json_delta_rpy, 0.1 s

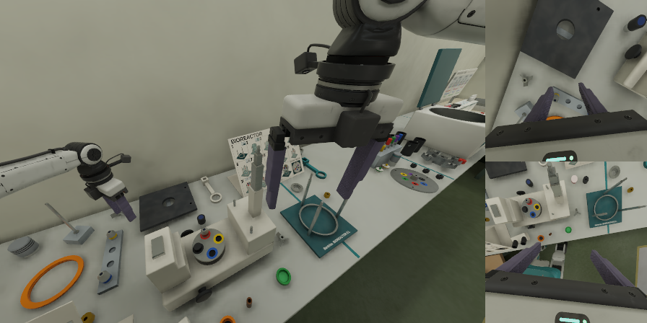R 336 -162 1160, 0 0 -100, 0 -100 0, 128. L 591 351 880, 1 -1 -100, -57 -82 0, 64. Base. Head -9 35. Camera 157 -14 1374, 81 -13 -58, -16 -99 0

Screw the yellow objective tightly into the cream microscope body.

{"left": {"position": {"x": -5.0, "y": 18.2, "z": -3.0}, "rotation": {"roll": -0.1, "pitch": 0.0, "yaw": 5.3}}}
